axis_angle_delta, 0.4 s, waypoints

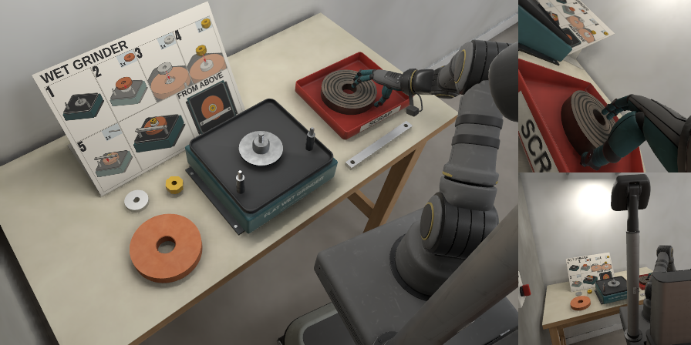R 536 -169 38, 35 20 -91, 80 45 41, 67, tips 12 0 104, 20 79 105, 6 79 105. Base. Camera -126 464 881, 52 -25 -81, -42 -91 2

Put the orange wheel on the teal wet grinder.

position: -0.1 2.8 4.0; rotation: 0.32 -0.61 0.72 0.7; gripper: 6.6; thumb: 0.0 0.0 0.0; index: 0.0 0.0 0.0; middle: 0.0 0.1 0.0
base: 0.0 0.0 0.0
